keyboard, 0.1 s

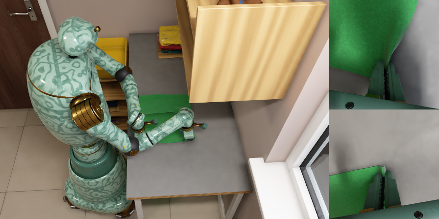R 137 1377 907, 20 98 9, 5 8 -100, 4. L -115 1378 897, 10 99 9, 5 9 -100, 4. Base. Camera 2193, 0 78 62, 100 0 0

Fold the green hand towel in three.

R> r7 w4 x4 L> r7 w4 x4
